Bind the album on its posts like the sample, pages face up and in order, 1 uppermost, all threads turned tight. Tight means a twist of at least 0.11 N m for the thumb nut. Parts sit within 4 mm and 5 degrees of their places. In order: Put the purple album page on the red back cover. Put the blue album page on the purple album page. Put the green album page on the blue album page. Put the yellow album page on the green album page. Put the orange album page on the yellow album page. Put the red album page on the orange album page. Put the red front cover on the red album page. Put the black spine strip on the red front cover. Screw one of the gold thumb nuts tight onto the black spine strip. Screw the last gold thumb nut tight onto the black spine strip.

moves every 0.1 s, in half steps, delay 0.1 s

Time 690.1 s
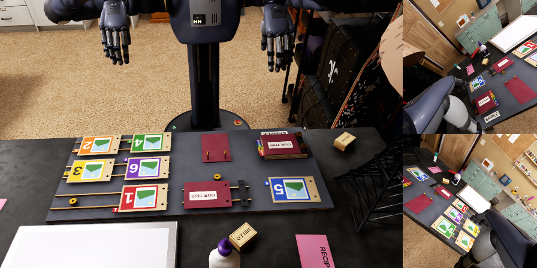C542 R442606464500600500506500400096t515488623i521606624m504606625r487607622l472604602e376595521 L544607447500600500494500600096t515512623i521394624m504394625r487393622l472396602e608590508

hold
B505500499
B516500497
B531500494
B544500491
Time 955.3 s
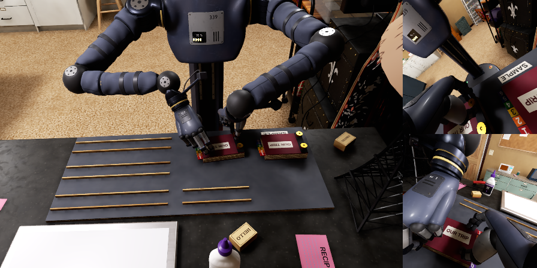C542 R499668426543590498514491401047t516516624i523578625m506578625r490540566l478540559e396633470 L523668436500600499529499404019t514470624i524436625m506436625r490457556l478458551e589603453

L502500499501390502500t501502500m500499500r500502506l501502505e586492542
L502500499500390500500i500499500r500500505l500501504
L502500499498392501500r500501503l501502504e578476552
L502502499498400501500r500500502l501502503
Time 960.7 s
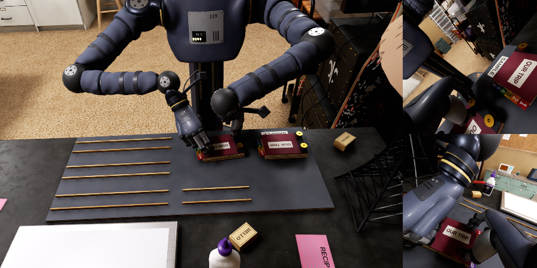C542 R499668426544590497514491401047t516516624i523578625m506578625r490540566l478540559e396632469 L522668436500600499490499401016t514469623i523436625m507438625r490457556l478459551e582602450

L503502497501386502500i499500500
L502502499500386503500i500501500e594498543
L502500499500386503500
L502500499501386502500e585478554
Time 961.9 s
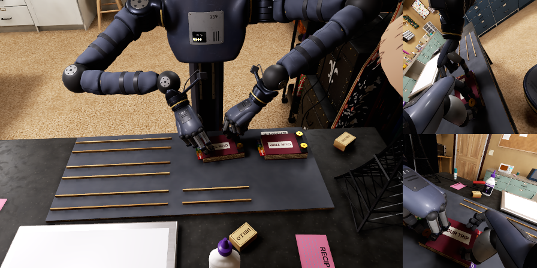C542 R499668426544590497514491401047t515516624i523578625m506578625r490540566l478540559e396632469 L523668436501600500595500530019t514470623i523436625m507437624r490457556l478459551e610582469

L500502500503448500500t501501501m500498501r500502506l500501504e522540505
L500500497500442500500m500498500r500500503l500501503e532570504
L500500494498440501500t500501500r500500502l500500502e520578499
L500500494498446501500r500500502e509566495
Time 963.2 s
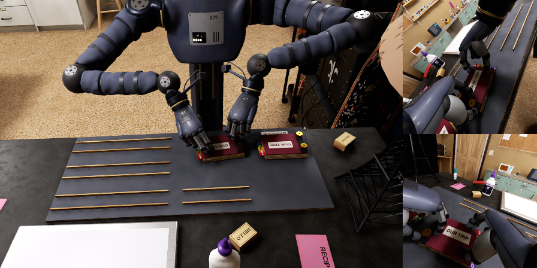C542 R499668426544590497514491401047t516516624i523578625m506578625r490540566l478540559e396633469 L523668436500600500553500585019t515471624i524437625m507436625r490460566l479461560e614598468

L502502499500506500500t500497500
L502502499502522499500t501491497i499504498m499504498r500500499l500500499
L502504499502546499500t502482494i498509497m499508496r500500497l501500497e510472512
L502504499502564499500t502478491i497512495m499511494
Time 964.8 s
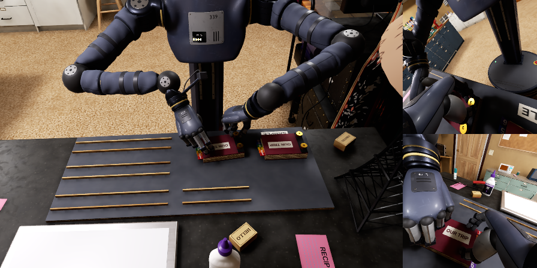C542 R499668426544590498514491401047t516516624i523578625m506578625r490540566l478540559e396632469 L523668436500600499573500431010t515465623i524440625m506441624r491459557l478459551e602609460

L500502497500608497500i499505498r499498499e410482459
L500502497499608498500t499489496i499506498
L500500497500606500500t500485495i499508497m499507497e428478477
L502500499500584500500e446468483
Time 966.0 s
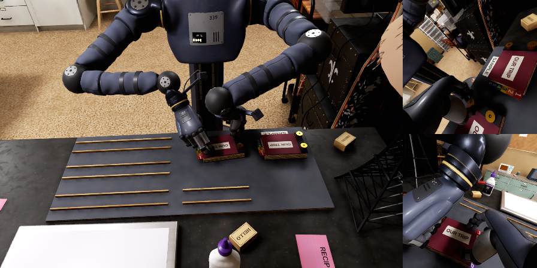C542 R499668426544590497514491401047t516516624i523578625m506578625r490540566l478540559e396633469 L523668436500600500454500411010t514466623i524441625m506441624r490457556l478458551e575602448

Rt492496501 L500500497500492500500t500501500i500499500m500499500
L500500497500458500500t500501500i500498500m500498500
L503500497500418500500t500503500i500497500m500497500e552510511
Rt492496500 L503500497501396502500
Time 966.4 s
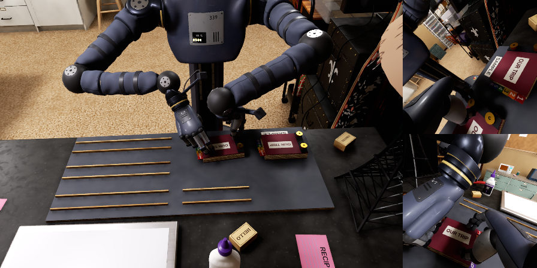C542 R499668426544590497514491401047t516516625i523578625m506578625r490540566l478540559e396633469 L523668436500600499467499406014t514468624i524439625m506439625r490457556l478458551e577603449

L502502499501390502500m500499499e580502526
L502502499500390500500
L500500497498390501500
L500500497498388501500e590492550
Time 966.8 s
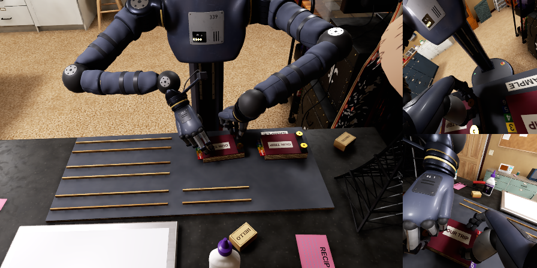C542 R499668426544590498514491401047t516516625i523578625m506578625r490540566l478540559e396632469 L523668436501600499555499416017t514470623i524437625m506437624r490457556l478458551e598604457

L502502499500388503500
L500502500500398503500e566470549
Rt492495499 L500502500498408501500e542454538
L500500497500418500500e527444529
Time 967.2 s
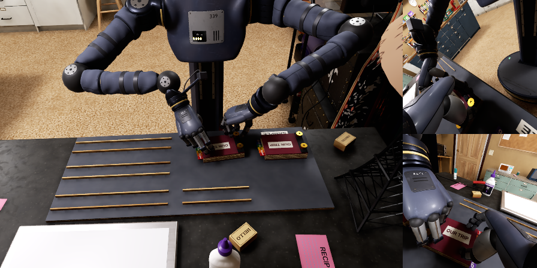C542 R499668426544590497514491401046t515517625i523578625m506578625r490540566l478540559e396632469 L523668436501600500596499473018t514470623i524437625m506437624r490457556l478458551e610600465

L500500497501432502500
L499502498500444500500
L499500498500448500500
L500502500501450502500i499500500e502488506
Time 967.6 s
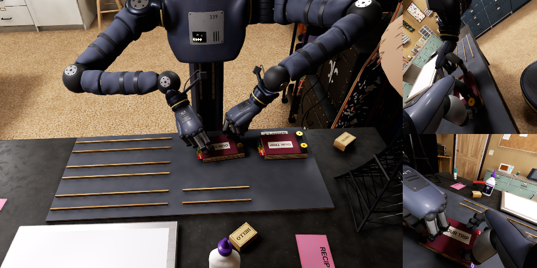C542 R499668426544590497514491401047t515516624i523578625m506578625r490540566l478540559e396632469 L523668436501600500597499525018t514470623i524437625m506437624r490457556l478458551e613589469

L500502500501444502500e516534507
L499502498500438500500m500499500e518564503
L499500496499434498500e510574497
L500500494500442500500e500570494
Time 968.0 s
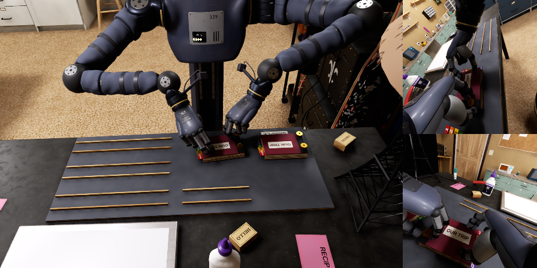C542 R500668426544590497514491401047t515516624i523578625m506578625r490540566l478540559e396632469 L523668437501600501578499562018t514470623i524437625m506437624r490457556l478458551e616594471

L499502496498458501500r500500501l500500501
L500504497498476501500t501501500i500499500r500502504l500502504
L500502497500490500500m500499501r500501504l500501503
Rt492496501 Lt501502501i500498500l501502505
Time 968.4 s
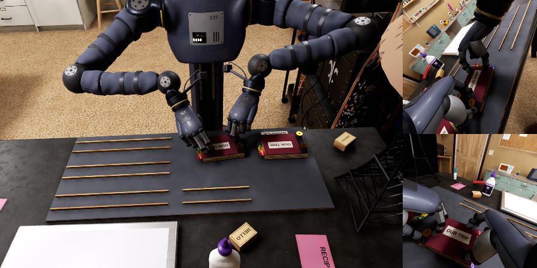C542 R499668426544590497514491401047t516516624i523578625m506578625r490540566l478540559e396633469 L523668436500600500553500585019t515470623i523436625m506436624r490458558l478459553e615604469

Lm500499501r500501505l500500503
Ll500500503
Lt500495500i500503500m501504500r500501505l501501504
hold
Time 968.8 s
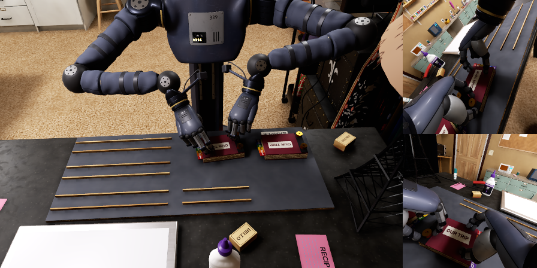C542 R499668426544590497514491401047t516516625i523578625m506578625r490540566l478540559e396633469 L523668436500600500553500585022t515472624i523435625m506435625r490460563l478460556e615604469

L499502498500504500500t500495500i500504500m500505500
L499502498500508500500t500499500i500499500m499500500
Rt493495499 L500502497502524499500t501489497i499504499m499505498r500500499l500500499
Re502512506 L500504497502550499500t502481493i499508497m500508496r500500497l501500497e513472512
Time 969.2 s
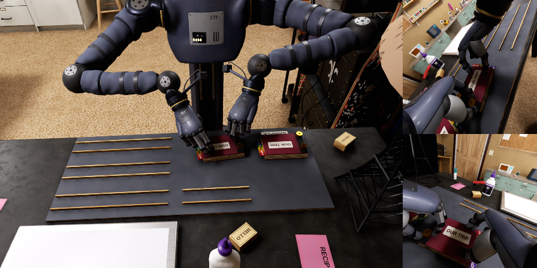C542 R499668426544590497514491401047t516516625i523578625m506578625r490540566l478540559e396633469 L523668436500600500557500582015t515468624i524437625m506439625r490460566l479461560e616603470

L500502497501568502500t501488496i499505499m500506498
L500502497501570502500t501486495i499506498m500506497r500500497l501499497
L500502497500566500500t501484494i499507498m500508497r500500497l501500497
L500502497500564500500t501482493i499509497m500508496
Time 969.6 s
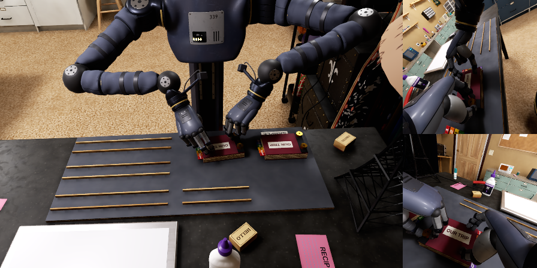C542 R499668426544590497514491401047t516516624i523578625m506578625r490540566l478540559e396633469 L523668436501600500589499546011t516465624i523438625m506440624r490460562l479460556e617597471

L499500496500566500500t501483494r500500497l500500498e496530493
Re501512504 L497500497500574500500i499508497r500499497l500500498e490566488
L499500498501582502500t501481493i498509497l500500498e476570478
L500500497501590502500t501479491i498510496m500509496r500499498l500499498
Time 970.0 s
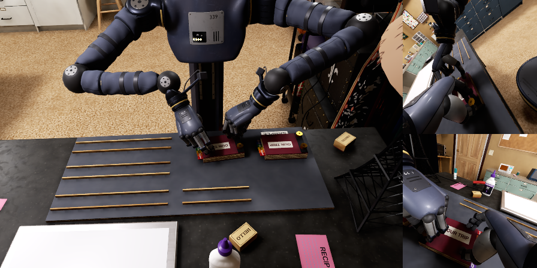C542 R499668426544590497514490401047t516516624i523578625m506578625r490540566l478540559e396633469 L523668436501600499600499503010t516465624i524439625m506441624r490460559l479460554e615603470

L499502498500600500500t500482493i498509497m500508497r500499498
L499500498500588500500t500486495i499507498m500506498
Rt492496501 L500500500500560500500r500499499l500499499
L500500500500532500500t500483493i499508497m499508496r500499499
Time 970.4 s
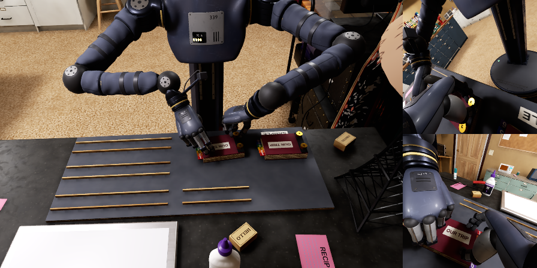C542 R499668426544590498514491401047t516516624i523578625m506578625r490540566l478540559e396633469 L523668435500600500580500439011t515465624i523439625m506440625r490459557l478459552e605611461

Rt492497501 L500500500502514499500t500487495i499507498m500507497l500499499
Lt500486495r499499499e493494495
Lt500487495i499506498m500506497
Lt501484495m500507497
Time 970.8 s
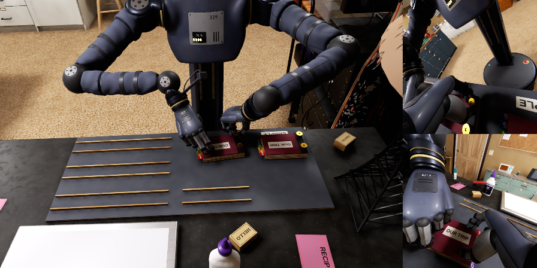C542 R499668426544590498514491401047t516516625i523578625m506578625r490540566l478540559e396633469 L523668436500600500569500428011t515466623i524439625m506440625r490458556l478458551e601611459

Rt492496499 Li498507498
L502500499500498500500t501492498i499503499m500503499
L502500499500496500500t500501500i500499500m500499500
L502500499499466498500t500502500i500498500m500498500
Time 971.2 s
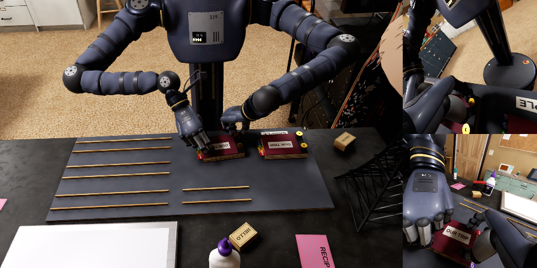C542 R499668426544590498514491401047t516516624i523578625m506578625r490540566l478540559e396633469 L523668436500600500570500428011t514466624i524439625m506440625r489457556l478458551e601611459

Rt492496500 L502500499499422498500t500503500i500497500m500497500e555490537
L502500499500402500500
L502500499500404503500e555466543
L500502497498412501500
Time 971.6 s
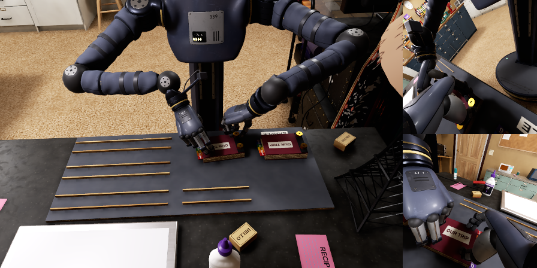C542 R500668426544590497514491401047t515516624i523578625m506578625r490540566l478540559e396633470 L523668436501600500597499477018t514469624i524436625m506436625r489457556l478458551e613607468

L500500497500422500500i500501500
L499500498501428502500
L500502500501432502500e513500512
Re501510504 L500502500500430500500e509540511
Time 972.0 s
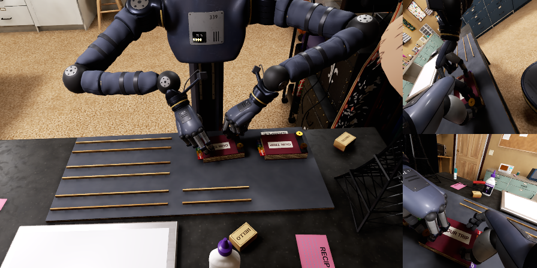C542 R499668426544590498514491401047t515516624i523578625m506578625r490540566l478540559e396633469 L523668436501600500594499535018t514469624i524436625m506436625r489457556l478458551e618603472

L499502498500424500500t501502500i500499500m500499500r500501504l501501503e501576507
L499502496498422501500l500501503e490584501
L500502494498440501500m500499500
Rt493495500 L500502494500464500500i500499500r500500503l500500503
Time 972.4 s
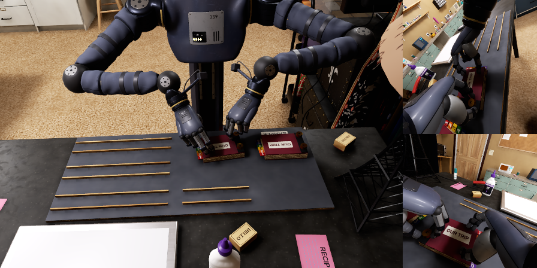C542 R499668426544590498514491401047t515516624i523578625m506578625r490540566l478540559e396633469 L523668436500600500567500574020t515470624i524436625m506435625r490458559l478459553e618615473

L499502496502482499500t500501500m500499500r500499503
Lr500499503l501501504
Lr500500502
Lr500500502l501501503
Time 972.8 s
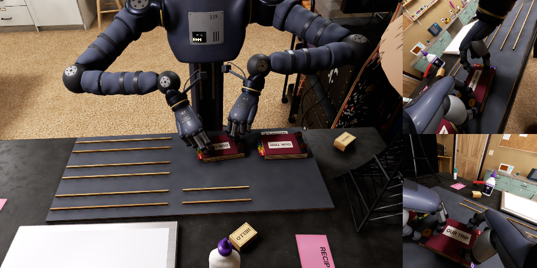C542 R499668426544590497514491401047t516516624i523578625m506578625r490540566l478540559e396633469 L523668436500600500552500585022t515471624i524435625m506434625r490458562l478459556e616618472

Lt500497500i500502500m500504500r500502503
Li500503500
L500502497500502500500m500505500
L500502497500506500500t500497500i500503500
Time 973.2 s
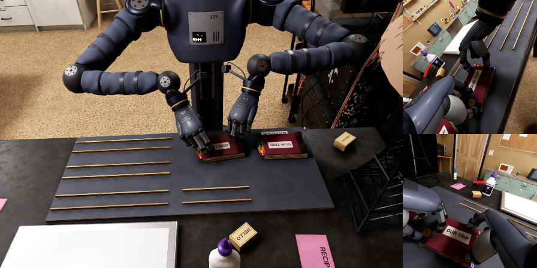C542 R499668426544590497514491401047t516516624i523578625m506578625r490540566l478540559e396633469 L523668436500600500553500585017t515469624i524437625m506438625r490460566l479461559e616618472

L502502499500514500500
L502504499500540500500t501487496i499505498m500506497r500500499
L502504499502568499500t503472488i498513495m499513493r500500497l500500497e520472514
L502502499502580499500t504465482i497518493m499517491
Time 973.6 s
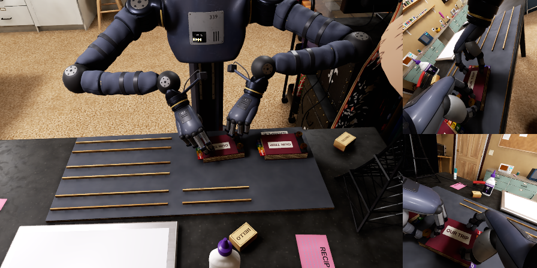C542 R499668426544590497514491401047t516516624i523578625m506578625r490540566l478540559e396633469 L523668436501600500576499565010t516465623i524439624m506441624r490460565l479460558e619615474

L500500497501578502500t504468484i497517493r500500497l501500497
L499500496500576503500i496518493m499517492r500500497l501499498
L499500498500580500500t502471486i497516494m498515493l501499498
L499500498500586500500t501473488i497515495m498513495r500500497l500499498
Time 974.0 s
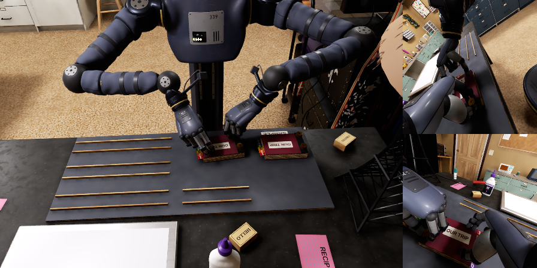C542 R499668426544590497514491401047t516516624i523578625m506578625r490540566l478540559e396633469 L523668436501600500599499512009t518464623i523439625m506442624r490460561l479460555e617613472

L499500498501578502500t499478491i498512496m499510496l500500498
Rt492496500 L499500498501558502500t498482493i498511497m501507497r500499497l500500498
L500500500500536500500t497485494i499510496m501505497l500499498
L500500500500518500500t496487496i500509497m501503498r500499498l500499498
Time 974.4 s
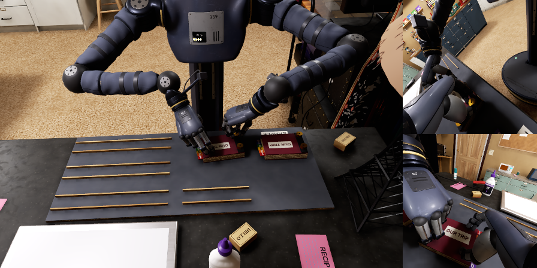C542 R499668426544590498514491401047t516516624i523578625m506578625r490540566l478540559e396633469 L523668435500600500595500468010t518465623i523437626m506443624r490459558l478459552e611616467

Lt495490497i500508497m500503499r500499498
Lt495489496i500510496
Lt496488495r500499499
L503502500500498497500t499493498i500506499m500502499
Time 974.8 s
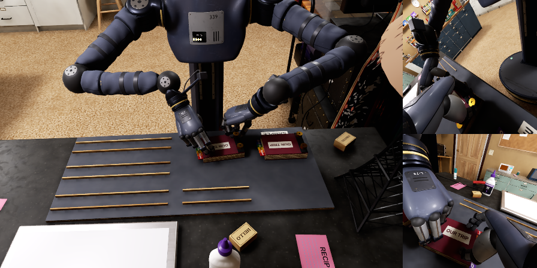C542 R499668426544590498514491401047t516516624i523578625m506578625r490540566l478540559e396633469 L523668435499600500594501466012t515466623i523436625m506442625r490458556l478459551e611616467

L503502500500496497500t502499500i500501500m500500499r500500501
Rt492497500 L503500500502478499500t502501500i500499500m500499499
L503500500500442500500t502502500i500497500m500498500
L503500500499418498500t501503500i500495500m500497500
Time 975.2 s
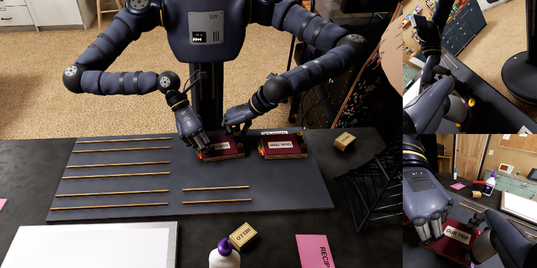C542 R499668426544590498514491401047t516516624i523578625m506578625r490540566l478540559e396633469 L523668436500600500598500479015t515468624i523436625m507440625r490458557l478459551e612616467

L502500499500414500500i500498500
L499502498500418500500
L498502501500420500500e513526518
L500500500500418500500t500501500m500500499l500500501e499564514
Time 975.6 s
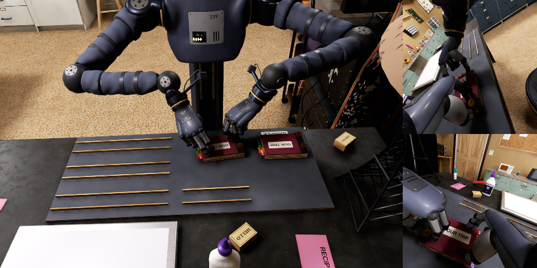C542 R499668426544590498514491401047t516517624i523578625m506578625r490540566l478540559e396633469 L523668436501600500592499540020t516470624i523433625m507436625r490458557l478459551e619613474

L500500497500416500500m500498500r500500502l500501502e480582504
L499500496498432501500
Rt492496501 L499502496498456501500l501501502e482534494
L499504496500480500500t499501500r500500502l501501504
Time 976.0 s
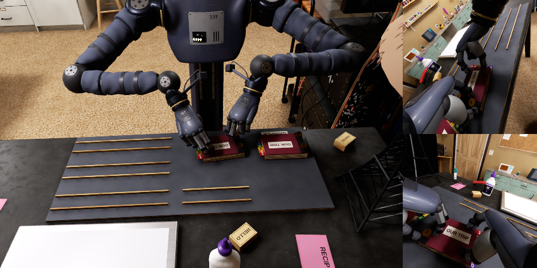C542 R499668426544590498514491401047t516516624i523578625m506578625r490540566l478540559e396633469 L523668436500600500558500582021t516471624i523434625m507435625r490458559l478459553e616626475

Li500501500
L500502497t499501501r500500502l500501504
Lr500500502
Rt492495499 Lt500499500i500502500m500501500r500501505l500500503
Lt500495500i500505500m500504501
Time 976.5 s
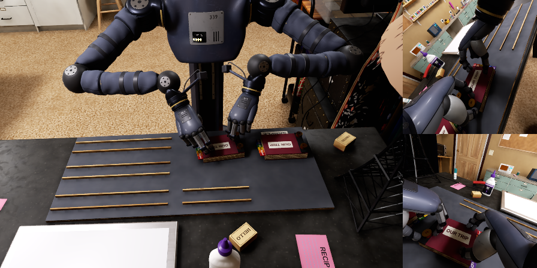C542 R499668426544590498514491401046t516517625i523578625m506578625r490540566l478540559e396633469 L523668436500600500553500585022t515472624i523434625m507435625r490458562l478461558e615628474

Lt500495500r500501503
Lt500496500i500505500m500505500
Lt501491497i500504498m499504498l501500499
L499504498500504500500t503477491i498511496m499509495r500500497l501500498
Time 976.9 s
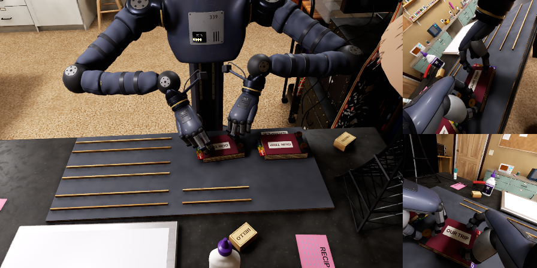C542 R499668426544590497514491401047t516516624i523578625m506578625r490540566l478540559e396633469 L523668436500600500553500585015t515469625i524439626m507439625r490460566l478461560e615628474

L499502498500510500500t504470486i498514494m499512493l501500497
Rt493495500 L500500497500534500500t505471487m500510495r500500497
L500500497500560500500t507465482i497518492m499514493r500500497l500500498
L500500497500572500500t506466482i496518492r500500497l500500498
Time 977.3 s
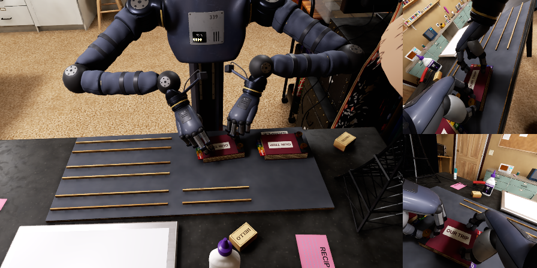C542 R499668426544590498514491401047t516516624i523578625m506578625r490540566l478540559e396633469 L523668436501600500568500573009t515465623i525440625m506441624r490460563l479461557e618626476

L499500496501576502500t505466483i496520492m500515493l500500498
L499500496501576502500t505468485i496519493m501513494r500500497l501499498
L499500496500576500500t505470486i496518493m501512495l500499498
L499500498500578500500t504473488i495514494m499511495r500499497l500499498
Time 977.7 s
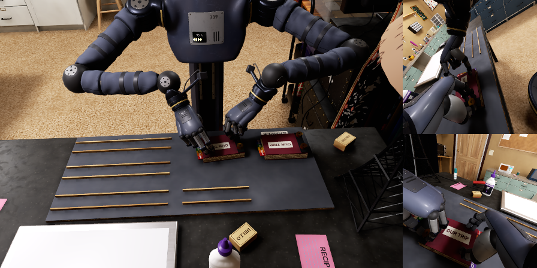C542 R499668426544590498514491401047t516516624i523578625m506578625r490540566l478540559e396633469 L523668436500600500597500525008t515465623i526441625m506442624r491460559l479460554e617623475

L499502498500576500500t503478491i496512495m500508496l500500498
L500502500500560500500t502483494i497511496m500506498l500499498
L500502500500540500500t501485495i498510497m500503499r499499499
L501502502502520499500t500485495
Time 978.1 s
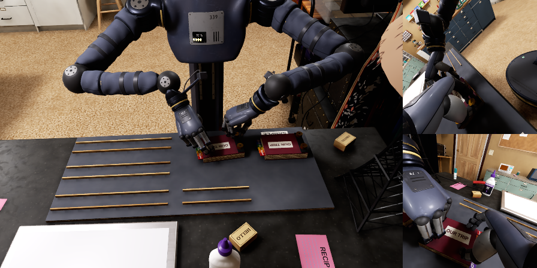C542 R499668426544590498514491401047t516516624i523578625m506578625r490540566l478540559e396633469 L523668435500600499598500480010t517465624i523438626m506442624r491459557l479459552e612625470

L501502502502508499500t499484495i498513496r499499499
hold
Rt492495499 Lt499482493i499515494m500504498r500498499
Lt499485495i499513496r500499500
